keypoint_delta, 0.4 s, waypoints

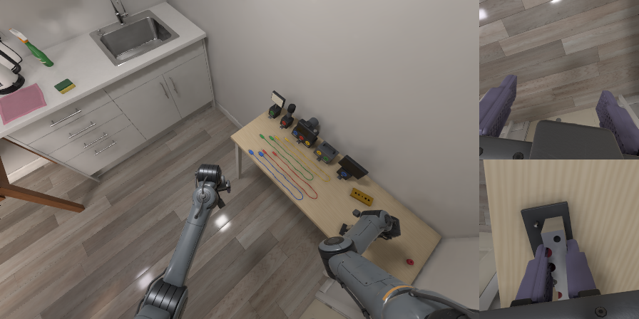R 572 969 83, 0 100 1, 56 -1 83, 20. L -100 793 225, 0 100 0, 98 0 22, 94. Base. Camera 1038, 0 90 43, 100 0 0

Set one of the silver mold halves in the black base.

R499508499511499515489500483 L500500500 B500500500
